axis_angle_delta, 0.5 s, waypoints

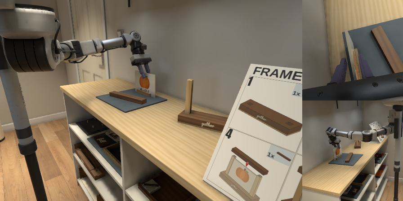R 664 420 120, 21 -44 -87, -91 -41 0, 30. Base. Camera 395 -586 327, 27 91 -32, 96 -28 0

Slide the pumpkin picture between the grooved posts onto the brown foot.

position: 0.0 0.0 0.0; rotation: 0.50 0.46 -0.73 0.7; gripper: 0.0
base: 0.0 0.0 0.0
